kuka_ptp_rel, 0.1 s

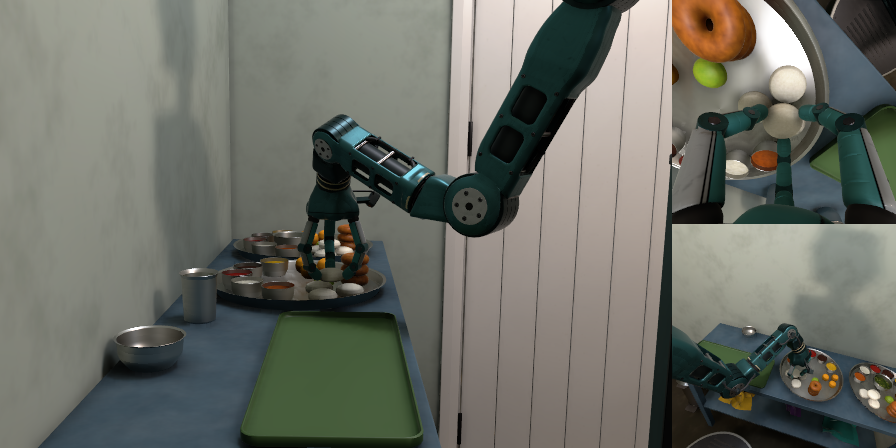R joints 29 20 97 -30 -89 -136, 443 -259 57, 0 0 -100, -18 98 0, 44, tips 0 -30 153, 25 14 152, -28 16 153. Torso joints 656. Base. Camera 343 953 323, 8 -99 -15, -100 -8 1

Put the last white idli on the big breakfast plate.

PTP_REL {A1 0.23, A2 0.09, A3 -1.18, A4 -0.02, A5 0.91, A6 0.54}
GRIP(29.0)
SET_index({index_x -0.3, index_y -0.2, index_z -0.9})
